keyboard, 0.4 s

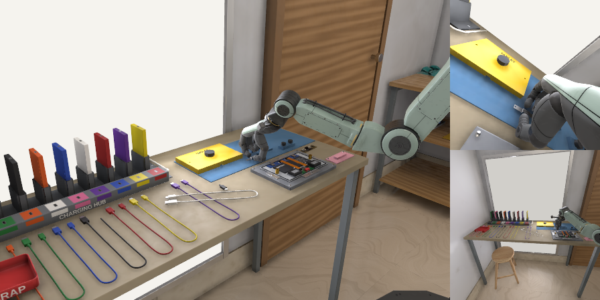R 107 585 1286, -1 100 1, -62 -1 79, 7, tips 22 37 129, 24 74 131, 8 52 89, -13 49 79. Base. Camera 1388, 1 39 92, 100 -1 0

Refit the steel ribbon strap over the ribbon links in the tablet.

> x2 thumb 0 3 0 index 0 -2 0
